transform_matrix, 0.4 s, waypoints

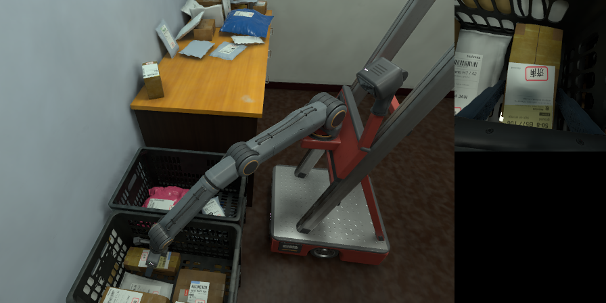R 822 510 305, 35 0 -94, 0 -100 0, 101. Camera 378 977 1495, 13 -71 -70, -99 -15 -3
matrix: 0.938 0.003 0.346 0.822 0.002 -1.000 0.002 0.510 0.346 -0.001 -0.938 0.305; gripper: 0.101

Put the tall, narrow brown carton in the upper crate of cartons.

matrix: 0.940 0.003 0.341 0.822 0.002 -1.000 0.004 0.511 0.341 -0.003 -0.940 0.456
